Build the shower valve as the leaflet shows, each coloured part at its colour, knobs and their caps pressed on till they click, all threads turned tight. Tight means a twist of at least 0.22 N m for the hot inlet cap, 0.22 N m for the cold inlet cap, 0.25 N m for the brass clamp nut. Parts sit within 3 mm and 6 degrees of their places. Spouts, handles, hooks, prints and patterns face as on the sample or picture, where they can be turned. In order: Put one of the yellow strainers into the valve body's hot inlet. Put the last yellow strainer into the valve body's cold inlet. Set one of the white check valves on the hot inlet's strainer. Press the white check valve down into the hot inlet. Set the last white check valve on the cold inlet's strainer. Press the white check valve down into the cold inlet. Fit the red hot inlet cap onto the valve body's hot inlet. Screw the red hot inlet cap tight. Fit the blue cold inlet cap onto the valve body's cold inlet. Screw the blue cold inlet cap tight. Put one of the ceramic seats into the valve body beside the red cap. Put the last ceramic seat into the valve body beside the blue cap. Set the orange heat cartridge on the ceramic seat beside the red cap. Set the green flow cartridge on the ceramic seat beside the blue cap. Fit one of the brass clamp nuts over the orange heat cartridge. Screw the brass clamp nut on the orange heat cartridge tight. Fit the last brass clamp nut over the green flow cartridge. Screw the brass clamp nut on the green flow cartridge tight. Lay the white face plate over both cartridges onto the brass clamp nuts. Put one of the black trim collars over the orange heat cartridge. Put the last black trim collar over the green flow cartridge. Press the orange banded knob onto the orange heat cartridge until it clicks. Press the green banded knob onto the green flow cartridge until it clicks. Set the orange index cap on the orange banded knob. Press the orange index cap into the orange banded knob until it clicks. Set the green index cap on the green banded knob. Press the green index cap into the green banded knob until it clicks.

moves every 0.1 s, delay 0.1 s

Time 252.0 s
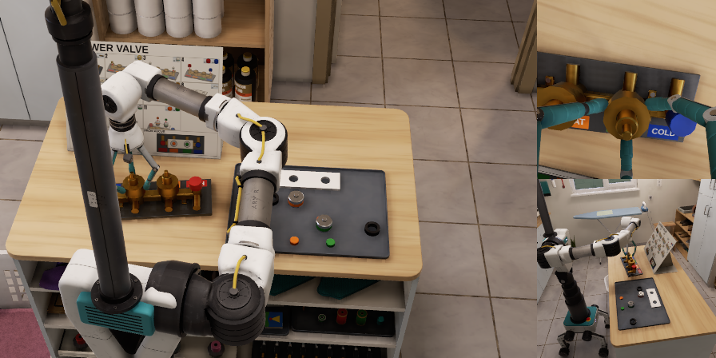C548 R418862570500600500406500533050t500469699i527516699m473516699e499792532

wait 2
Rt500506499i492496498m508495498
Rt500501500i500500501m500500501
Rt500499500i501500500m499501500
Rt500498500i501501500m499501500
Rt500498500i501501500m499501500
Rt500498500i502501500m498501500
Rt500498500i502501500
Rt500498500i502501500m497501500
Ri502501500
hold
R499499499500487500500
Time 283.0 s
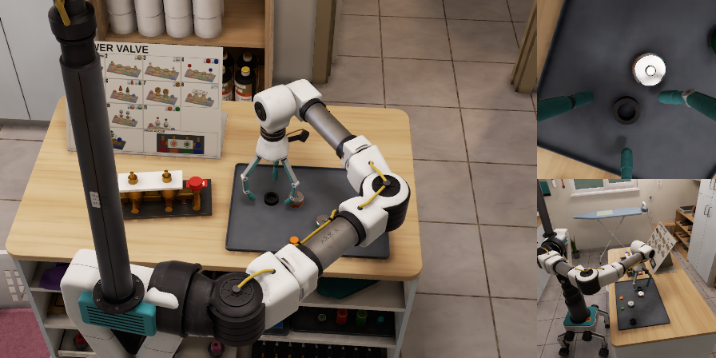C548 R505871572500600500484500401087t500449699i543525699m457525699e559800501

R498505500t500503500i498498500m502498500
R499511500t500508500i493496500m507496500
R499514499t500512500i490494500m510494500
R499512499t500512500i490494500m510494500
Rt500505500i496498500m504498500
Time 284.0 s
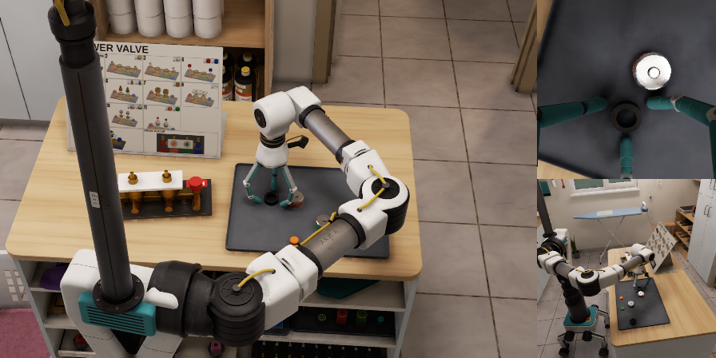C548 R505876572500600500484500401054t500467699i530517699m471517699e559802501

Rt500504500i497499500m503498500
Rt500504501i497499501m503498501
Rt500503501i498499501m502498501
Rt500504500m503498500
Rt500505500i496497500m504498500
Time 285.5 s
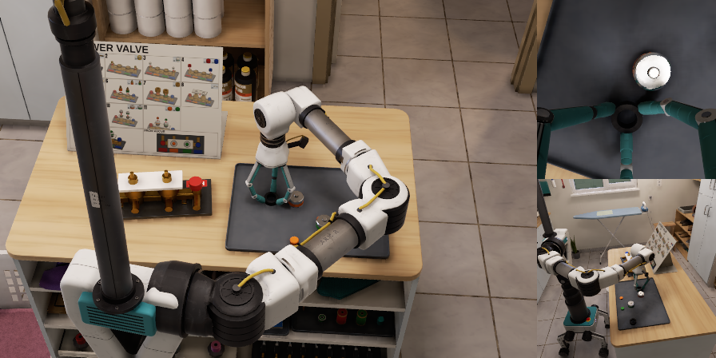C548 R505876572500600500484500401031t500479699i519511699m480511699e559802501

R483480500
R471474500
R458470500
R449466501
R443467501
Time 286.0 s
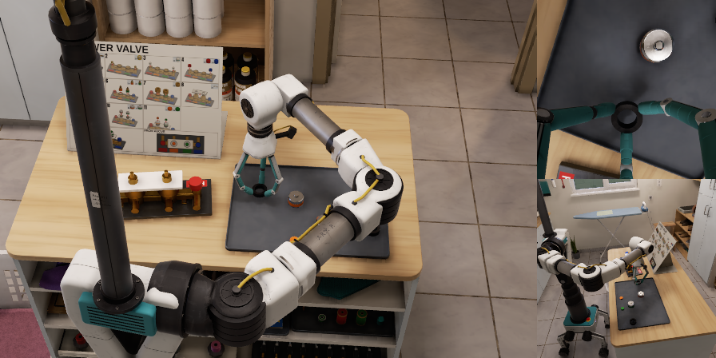C548 R495867572500600500484500401031t500479699i519511699m480511699e556799505

R441468501
R439469501
R439470501
R438472501
R437474500
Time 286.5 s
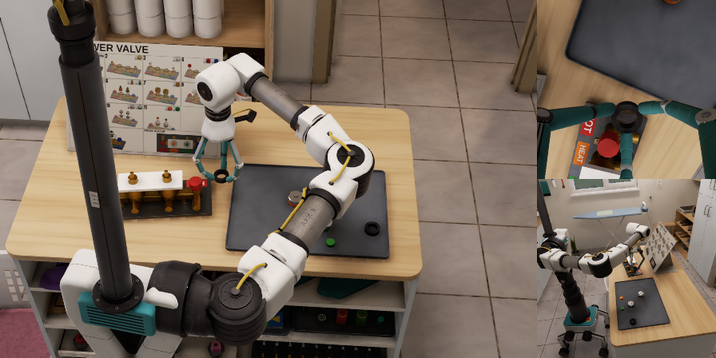C548 R471854572500600500484500401031t500479699i519511699m480511699e542792516

R437476501
R438478501e456486521
R441484501e457487518
R452492500
R466501500
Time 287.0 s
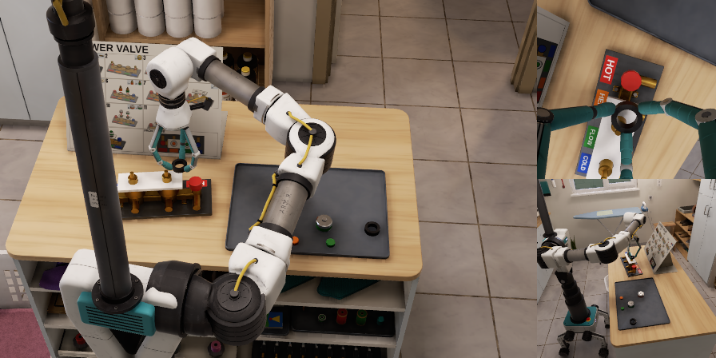C548 R446846572500600500484500401031t500479699i519511699m480511699e523786526

R481505499
R491505499501500501500
hold
hold
Ri487494496m515492495
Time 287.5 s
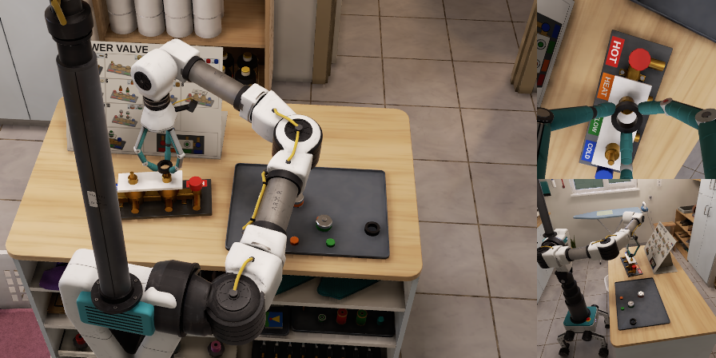C548 R439847571500600500484500401031t500479699i519511699m480511699e516786528

hold
R499501499
R499509500
R499518500
R499522500
R499520500
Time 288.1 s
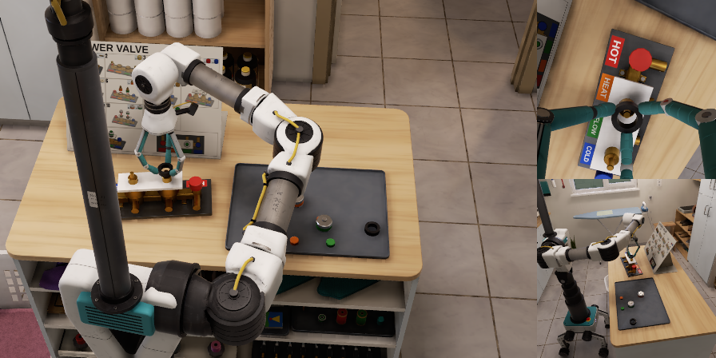C548 R439851572499600500484500401031t500479699i519511699m481511699e517787528

R499516499
R499513499
R499508499
hold
hold
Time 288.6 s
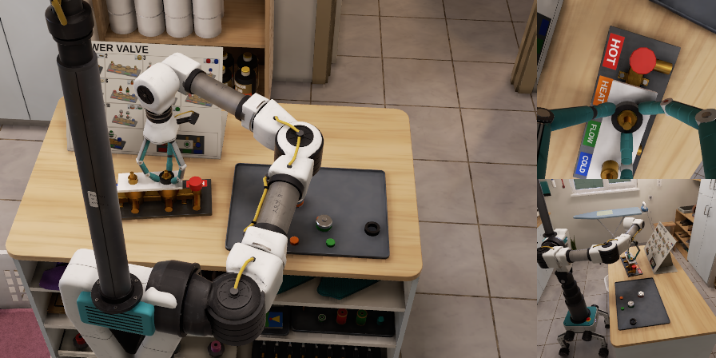C548 R440857572499600500484500401031t500479699i519511699m481511699e517791528

hold
Rt500505499i493497499m508496498
Rt500501500i500500501m500500501
Rt500499500i501500500m499500500
Rt500498500i501501500m499501500
Rt500498500i501501499m498501499
Rt500497500i502501500
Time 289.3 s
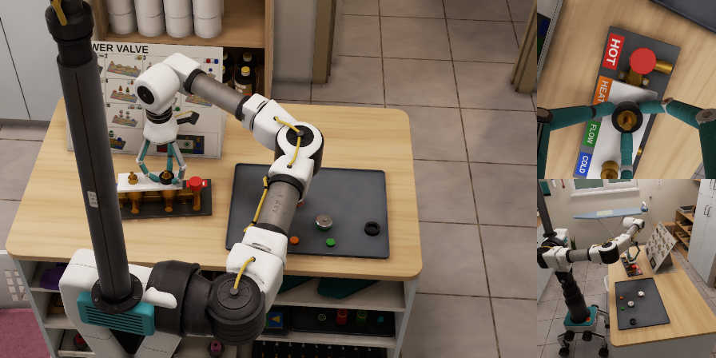C548 R440857572499600500484500401035t500477699i521512699m479513700e517791528

Rt500492500i506503500m494503500
hold
hold
Ri502501500
R499496499
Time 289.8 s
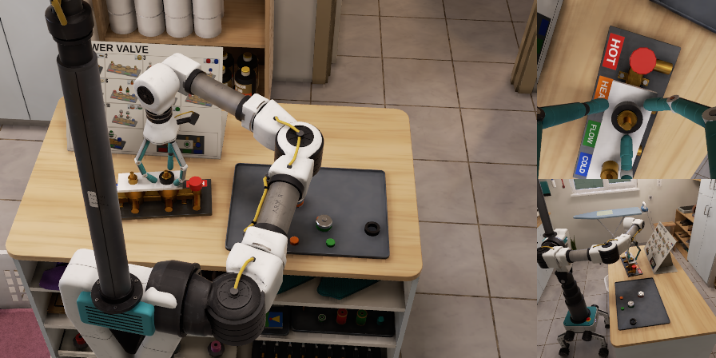C548 R440857572499600500484500401049t500469699i527515699m473516699e517791528

R499489499
R504479498
R514469496500501499500
R529467493
R546472489499502500500
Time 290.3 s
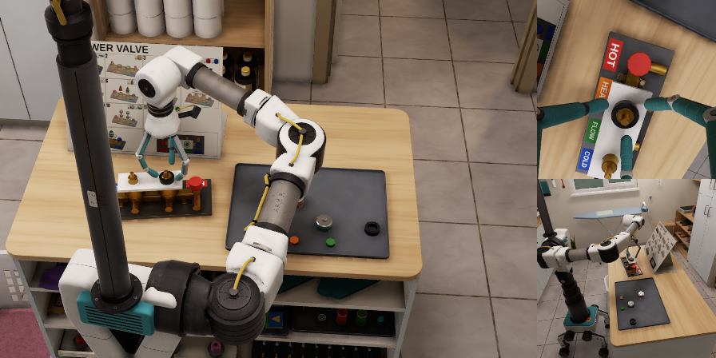C548 R442851571500600500483500401050t500469699i527516699m473516699e518789528

R558481486500502500500
R566490484
R567497484500502500500
R567501484499502500500
R567505484499503499500
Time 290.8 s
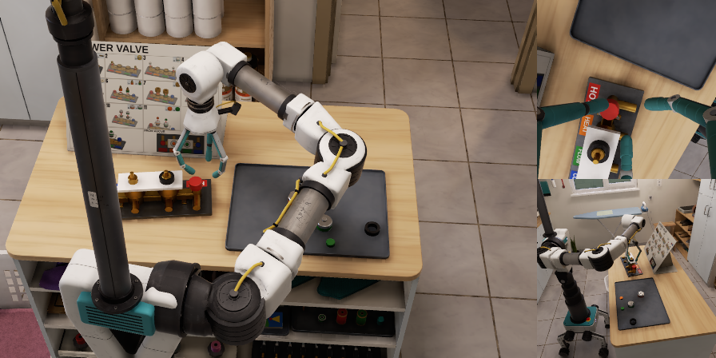C548 R467845567499600501481501402050t500469699i527516699m473516699e538786518

R567506484499503499500
R566508484500503499500
R566509484500503499500
R566511484500503499500
R566512484
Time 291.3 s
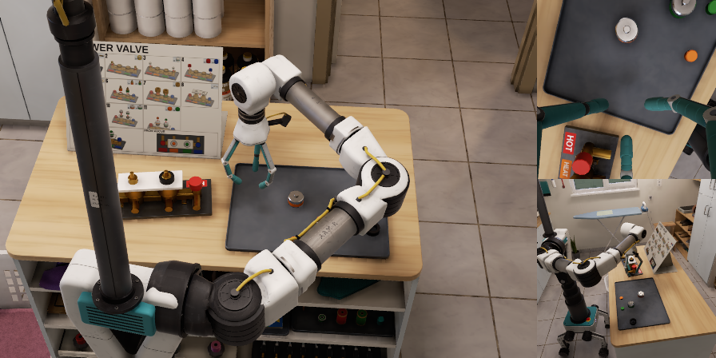C548 R496848561500600501477500403050t500469699i527516699m473516699e558790502

R566513484499503500500
R565513485e529508454
R565514485500503500500
R565515485500503499500
R565516485500503499500
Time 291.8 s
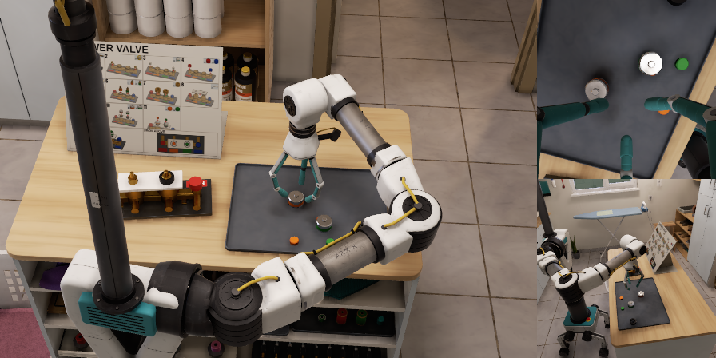C548 R524854556499600500473500404050t500469699i527516699m473516699e571794484

R565517485500503499500
R564519485
R564520485500503499500
R561521485
R557522486500502500500
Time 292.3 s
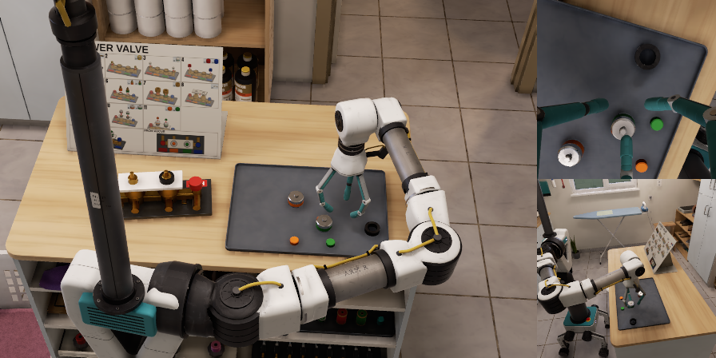C548 R551862551500600500469500405050t500469699i527516699m473516699e579798468

R546522489500502500500
R532520492
R517515496
R506508498
hold
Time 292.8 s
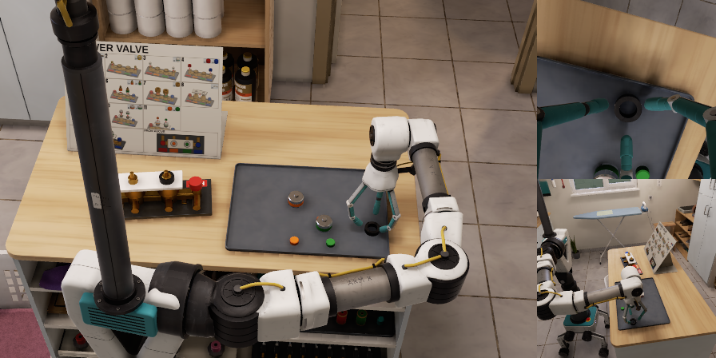C548 R567871548499600499467499406050t500469699i527516699m473516699e581801460

R499499499
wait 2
R499505499
R499511499e500500499
R499514498
R499512498
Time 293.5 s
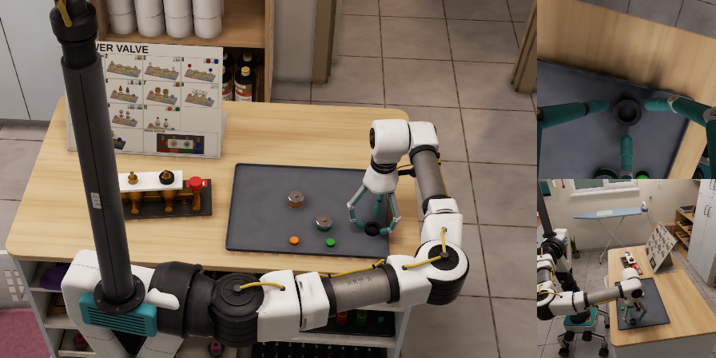C548 R568873548500600500467499406050t500469699i527516699m473516699e581802460

hold
hold
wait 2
Rt500502500i498499500m502499500
Rt500504500i496498500m504498500
Rt500504500
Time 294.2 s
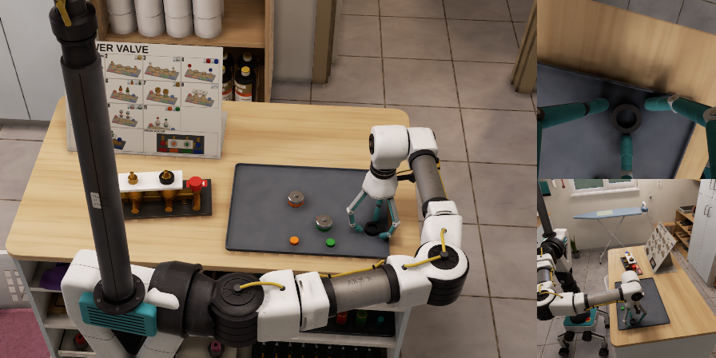C548 R568877547500600500467499406049t500469699i527516699m473516699e581802459

Rt500504500i496498500m504498500
Rt500504500i496498500m504497500
Rt500504500i496498500m504497500
Rt500504500i496498500m504498500
Rt500504500i496498500m504498500
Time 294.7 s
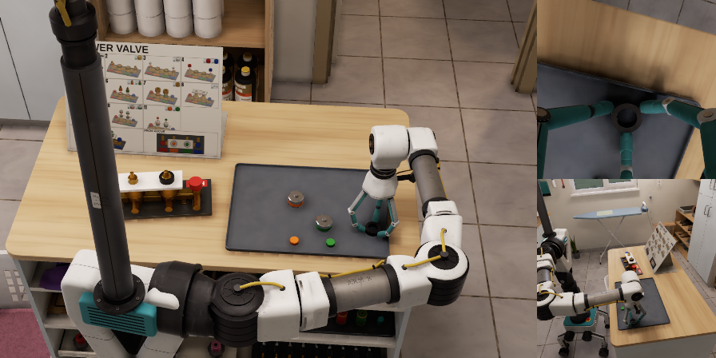C548 R568877547500600500467499406035t500476699i521512699m479512699e581802459

Rt500502499i497498499m504498499
Rt500506498i491495497m509495497
Rt500510497i486492495m514492495
Ri486492495
hold
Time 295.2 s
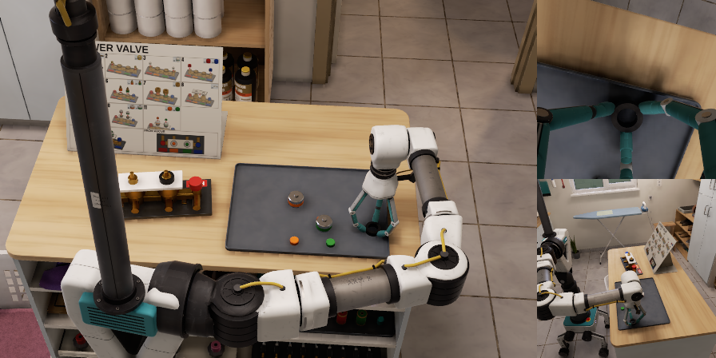C548 R568877547500600500467499406031t500478699i519512699m481511699e581802459

R497493500
R494487500
R483480502
R471475504
R455473508
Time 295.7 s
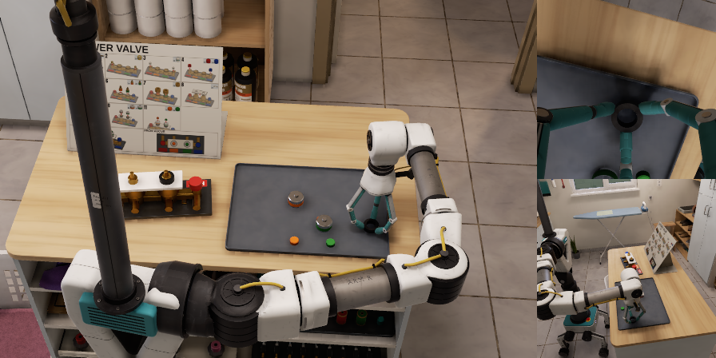C548 R565873548500600500467500406031t500478699i519511699m481510699e581801460

R442473510
R434475512
R431476512
R430478512e488491535
R429480511
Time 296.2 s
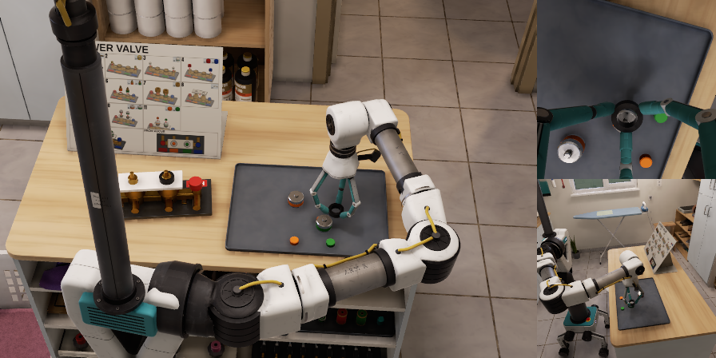C548 R541863552500600500467500406031t500478699i519511699m481510699e578799470

R429482511
R428483511500500500500
R429484512
R428485512i487492496m514494496
R428485512e470490544
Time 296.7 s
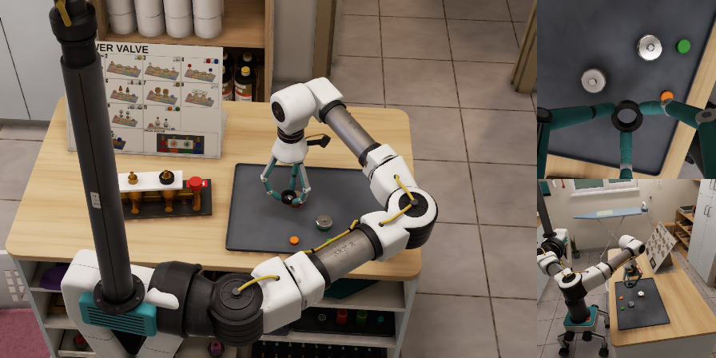C548 R512856556500600500467500406031t500478699i519511699m481510699e570795487

R428486512
R429487512
R428487512
R428488512
R428488512
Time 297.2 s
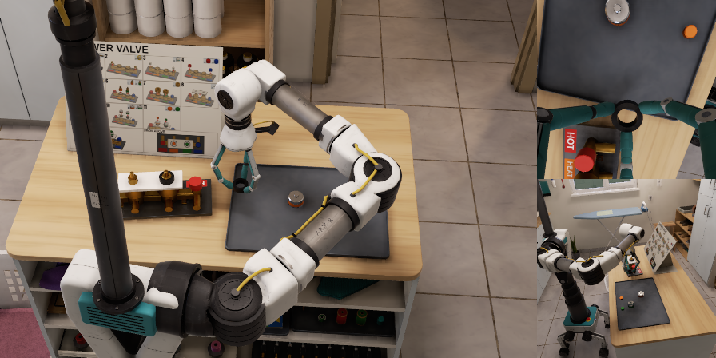C548 R483851560500600499467500406031t500478699i520511699m482511699e554791506

R428489512
R428490512
R428491511
R428491511
R428492511
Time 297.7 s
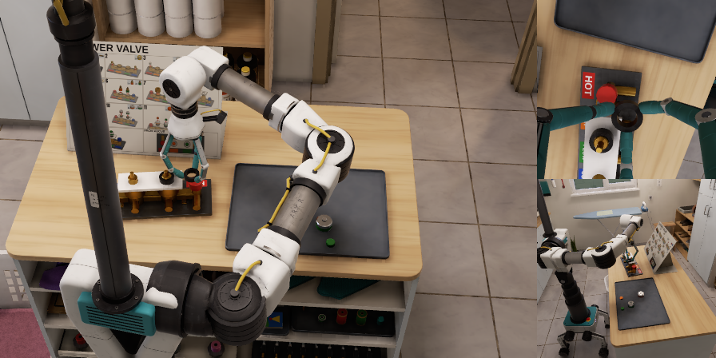C548 R453847565500600499467499406031t500478699i520511699m482511699e532787522

R428494512501500501500
R431497511
R437500510
R451505508
R467508505
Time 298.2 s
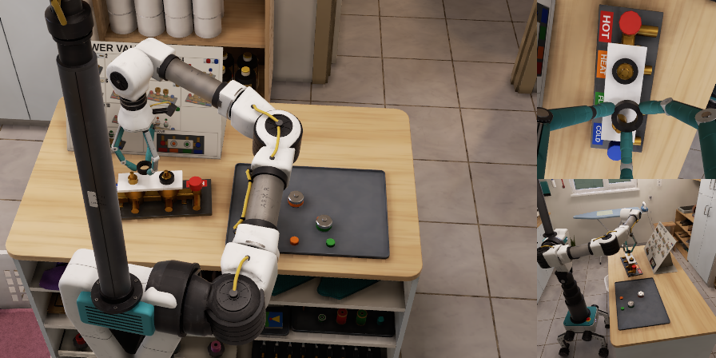C548 R425845569500600499467499406031t500478699i520511699m482511699e506785530

R483507502
hold
hold
hold
hold
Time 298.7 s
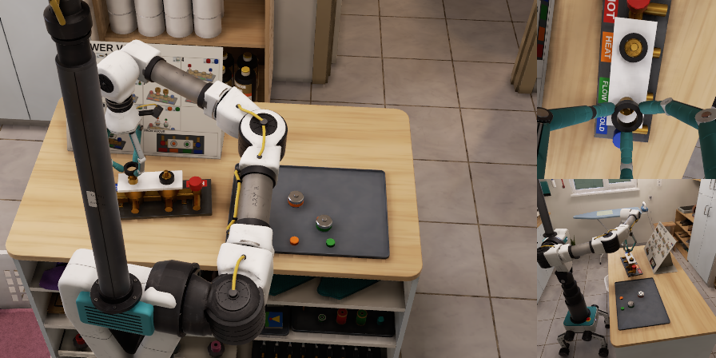C548 R419848570500600500467500406031t500478699i520511699m482511699e499786532

R498501500
R497502500
R497503500
R498504499
R499510499
R499516499
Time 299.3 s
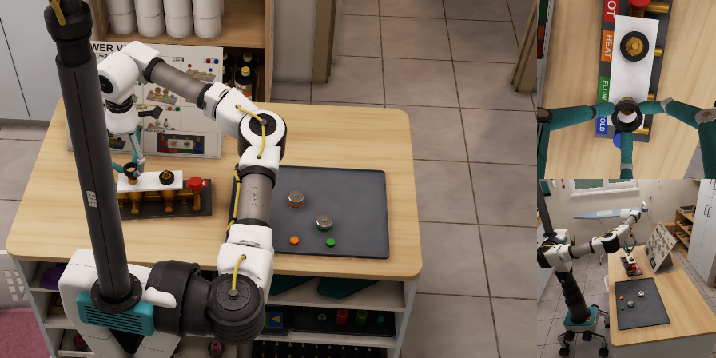C548 R418849570499600500467500406031t500478699i520511699m482511699e498787532

R499520499i486493495
R499519499
R499515499
R499510499
R498505500
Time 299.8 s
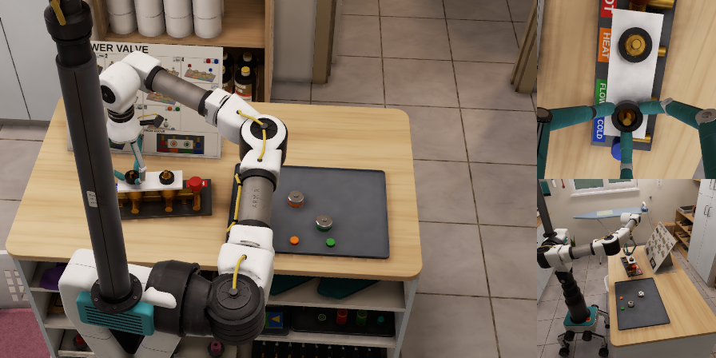C548 R418856570499600500467500406031t500478699i519511699m481511699e499790532

R498502499
hold
hold
R499499499500500499500t500507498i489495497m510495497
Rt500502499i496498499m503498499
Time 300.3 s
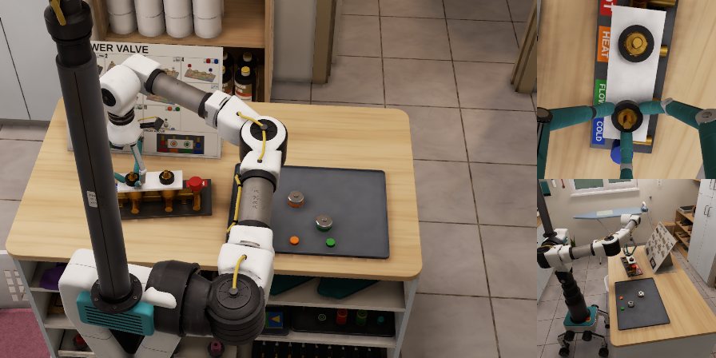C548 R418858570499600500467500406031t500478699i519511699m481511699e499791532

Rt500499500i501500500m499500500
Rt500499500i501500500m499501500
Rt500498500i502501500m499501500
Rt500498500i502501500m498501500
Rt500494500i505503500m495503500
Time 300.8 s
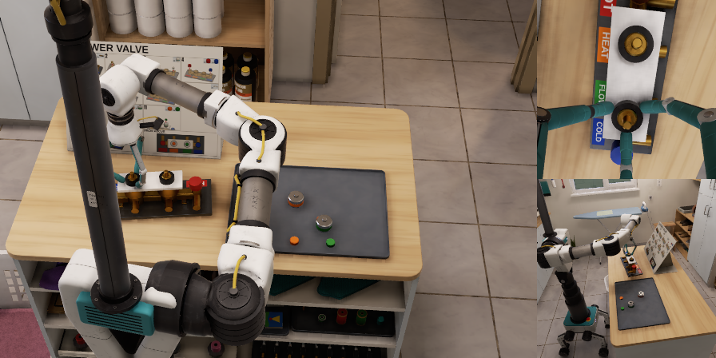C548 R418858570500600500467500406036t500476699i522513699m479512699e499791532

Rt500493500i506503500m493505500
Rt500494500i505503500
Rm497502500
hold
R499493499
R500485499
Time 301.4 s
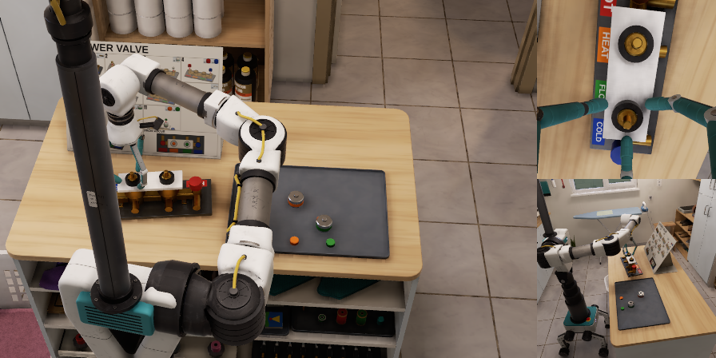C548 R418857570500600500467500406052t500468699i528516699m472516699e499791532

R507473499
R517466499
R534467498
R550474498
R561484497
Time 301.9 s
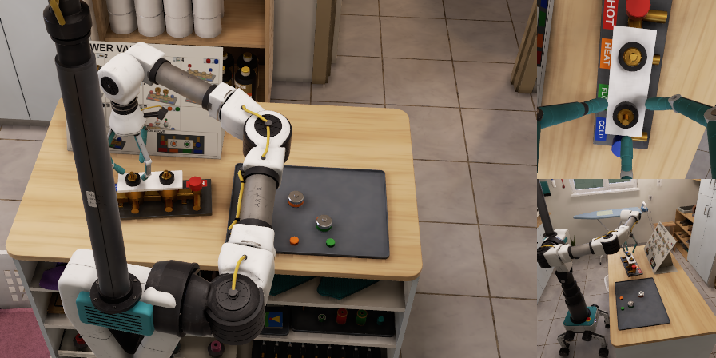C548 R423848570500600500467500406052t500468699i528516699m472516699e503786531

R566492497
R567499497
R567503497
R566507497
R566509497
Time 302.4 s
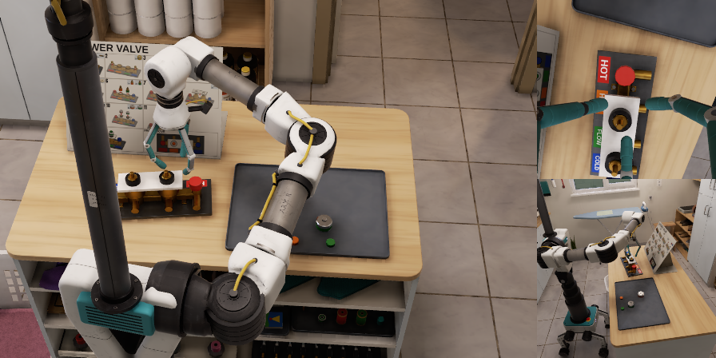C548 R450845570500600500467500406052t500468699i528516699m472516699e525786524

R566511497e547508472
R566512497e545509470
R565513497e542509469
R564515497e539509468
R564517497e536510468
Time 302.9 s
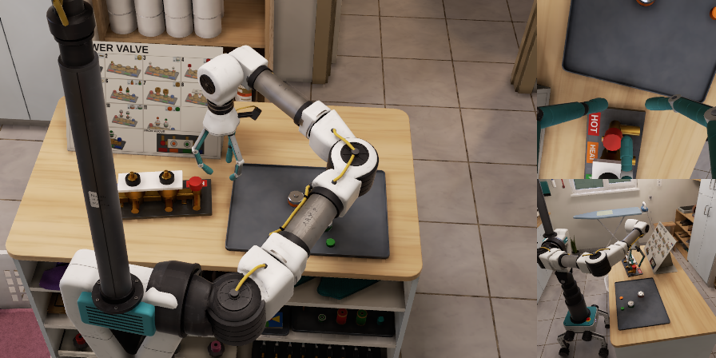C548 R478849570500600500467500406052t500468699i528516699m472516699e545789513

R564519497
R564520497
R563521498
R558523498
R551524498
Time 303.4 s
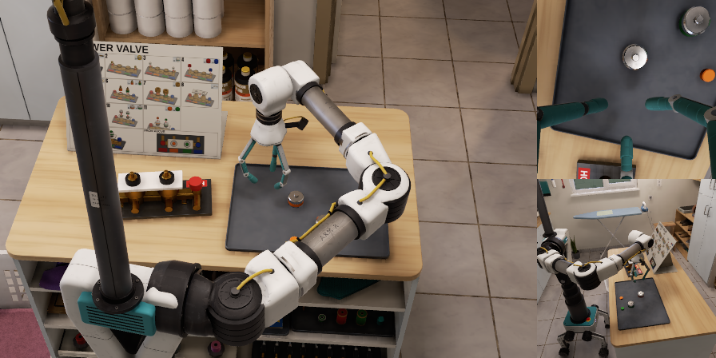C548 R505857570500600500467500406052t500468699i528516699m472516699e560794500

R537522498
R523519498
R509512499
hold
hold
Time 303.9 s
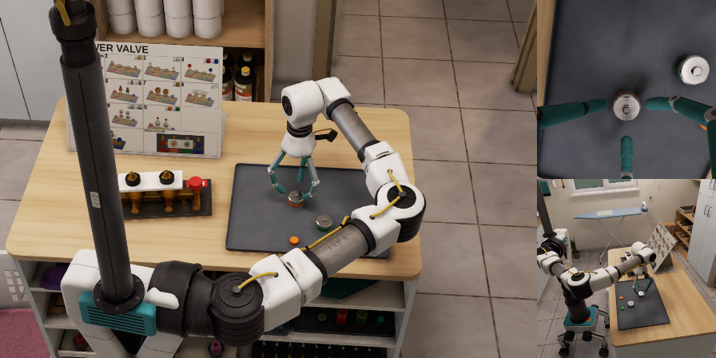C548 R521867570500600500467500406052t500468699i528516699m472516699e566798493

R499499499
hold
hold
R498508499
R498516499
R498521499
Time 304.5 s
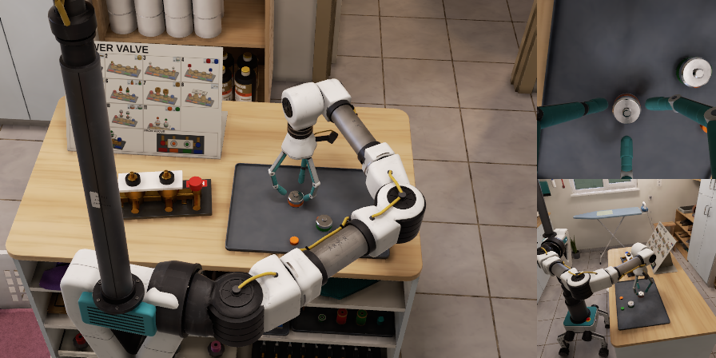C548 R521868570500600500467500406052t500468699i528516699m472516699e566799493

R499517499
R499510499
hold
hold
hold
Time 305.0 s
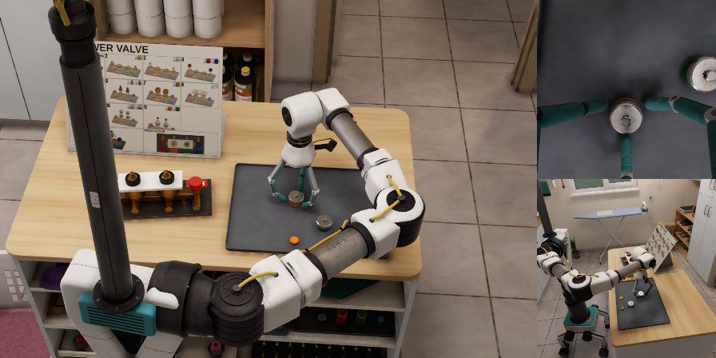C548 R521874570500600500467500406052t500468699i528516699m472516699e566802493

hold
Rt500504500i496498500m504497500
hold
Ri496498500m504497500
Rt500504500i496498500m504498500
Ri496498500m504498500
Rt500503500i496498500m504498500
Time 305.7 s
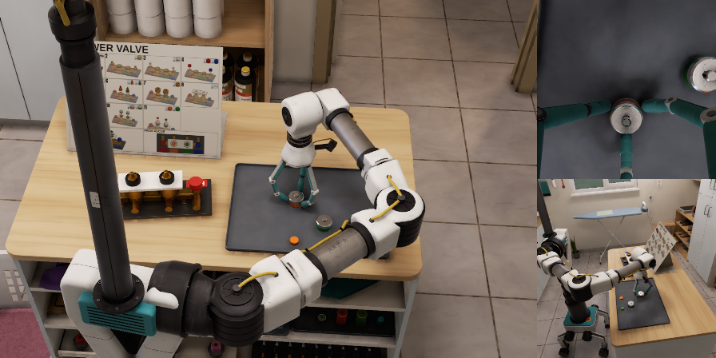C548 R521874570500600500467500406041t500473699i523514699m477513699e566802493

Rt500503501i496497500m501500500
Rt500501500i498498499m503498499
Rt500505498i493495497m509495497
Rt500508497i489493496m513492496
R498496499m512494497
R496491499t500508498i488495497m512494497
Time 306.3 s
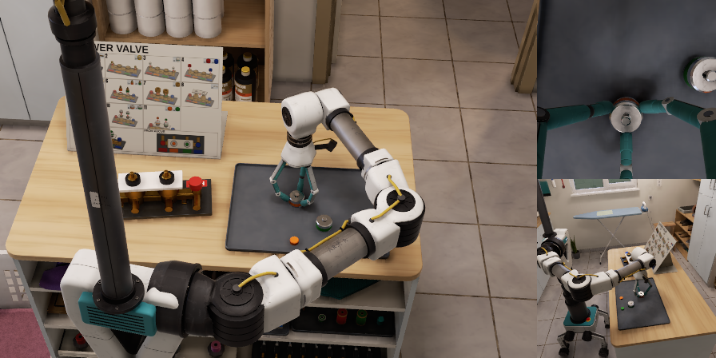C548 R521874570500600500467500406035t500475699i521512699m479511699e566802493

R490485500
R480480500t500508498m512493496
R467476501i488494497
R454472501i487493496
R445470502t500509498m513493496
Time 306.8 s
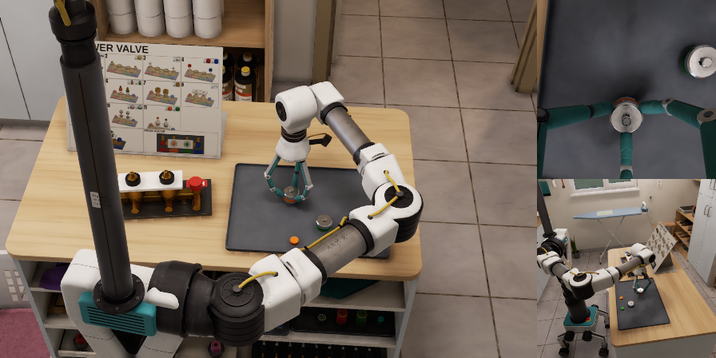C548 R516869570500600500467500406035t500476698i521512699m480511699e564800496

R439470502e476485528
R436471502
R436472502
R435473502
R435475502
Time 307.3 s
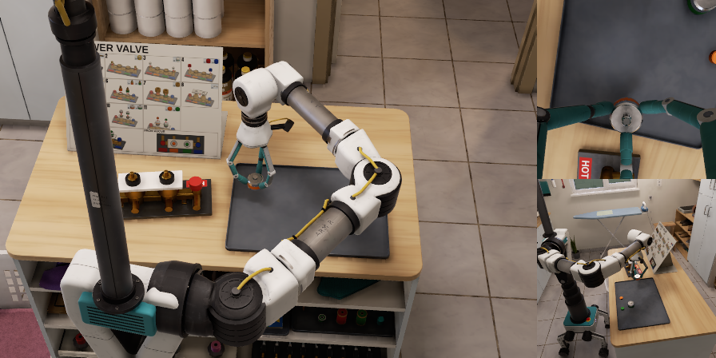C548 R492857571500600500467500406035t500476698i521512699m480511699e553793507

R434476502
R434477502
R434478502500500501500
R433480502
R435483502
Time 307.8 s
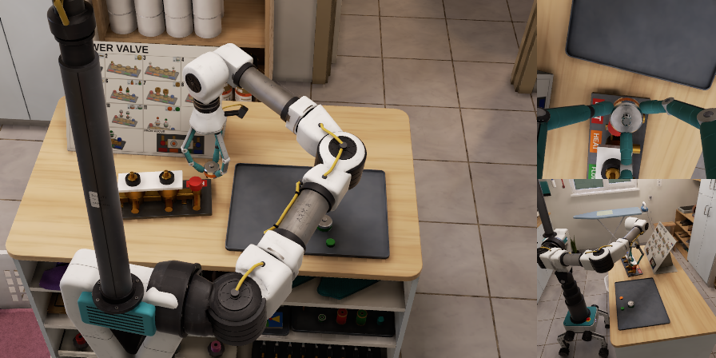C548 R465848571500600500467500406035t500476698i521512699m480511699e536788520

R438487502
R449495501
R464502500
R479506500
hold
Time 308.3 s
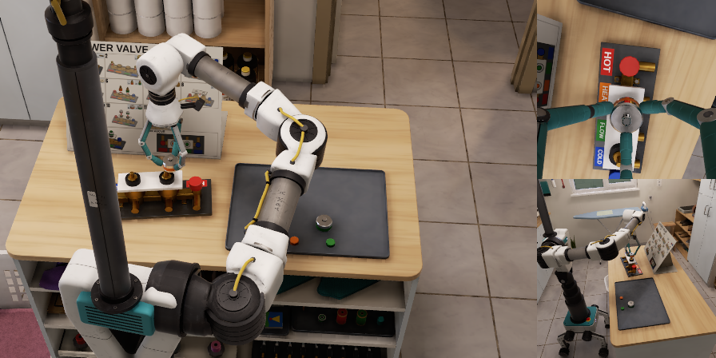C548 R442844571500600500467500406035t500476698i521512699m480511699e518785527

hold
R499500499
hold
hold
R498501499i486494496m514492495
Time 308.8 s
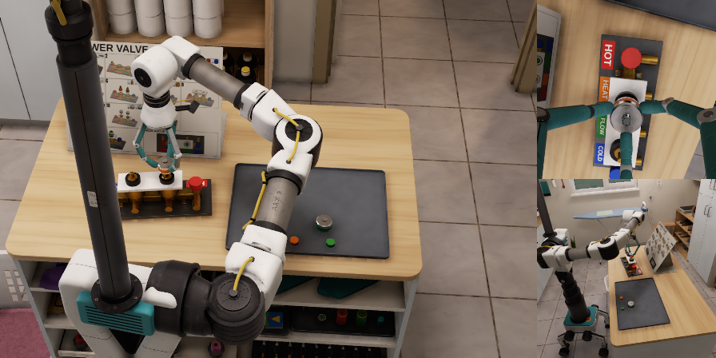C548 R440845571500600500467500406035t500476698i521512699m480511699e516786528

R497503499
R497505499
R498505499
R499506499
R499507499
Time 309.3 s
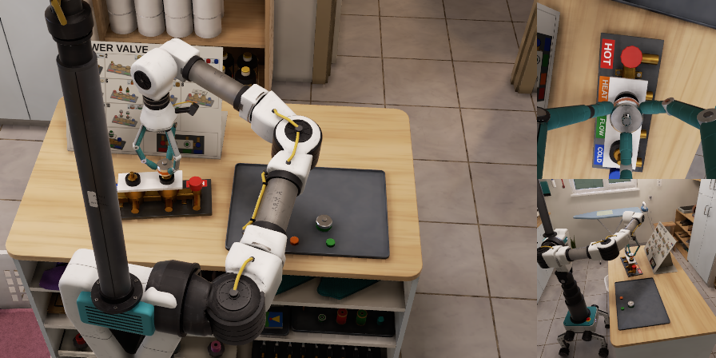C548 R439847571499600500467500406035t500476698i520512699m480511699e516787528

R499509499
R499509499
R499506499
hold
R498500499
